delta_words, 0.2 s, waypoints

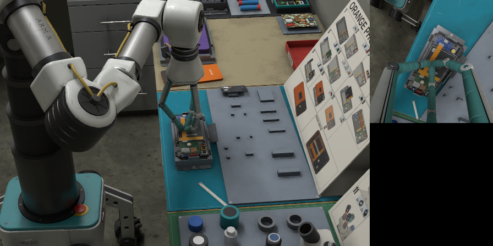R -2 923 1151, 0 100 0, 100 0 7, 1, tips 0 -7 199, 5 4 199, -5 4 199. Base. Camera 958, 0 62 78, 100 0 0

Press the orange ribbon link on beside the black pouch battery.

R down 1 close 1t500501499i498497498m502497498 B500500500
